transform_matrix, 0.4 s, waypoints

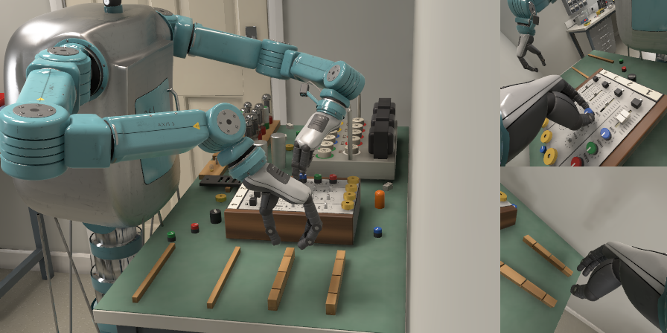R 486 -331 133, -1 0 -100, 100 0 -1, 30, tips 15 24 124, 24 69 126, 6 69 125. L 446 22 109, -26 6 -96, 23 97 0, 3, tips 16 -34 124, 16 -61 125, 6 -44 63. Base. Camera 675 -1302 643, -23 90 -36, 97 23 -6
right matrix: 0.004 1.000 -0.006 0.486 1.000 -0.004 0.001 -0.331 0.001 -0.006 -1.000 0.133; gripper: 0.030; thumb: 0.015 0.024 0.124; index: 0.024 0.069 0.126; middle: 0.006 0.069 0.125
left matrix: -0.938 0.231 -0.259 0.446 0.224 0.973 0.058 0.022 0.265 -0.003 -0.964 0.109; gripper: 0.003; thumb: 0.016 -0.034 0.124; index: 0.016 -0.061 0.125; middle: 0.006 -0.044 0.063
base: 0.000 0.000 0.000

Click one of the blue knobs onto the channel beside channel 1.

right index: 0.024 0.070 0.126; middle: 0.007 0.069 0.125
left matrix: -0.932 0.256 -0.257 0.447 0.248 0.967 0.065 0.020 0.265 -0.003 -0.964 0.103; gripper: 0.000; thumb: 0.018 -0.050 0.119; index: 0.018 -0.044 0.119; middle: 0.006 -0.045 0.063
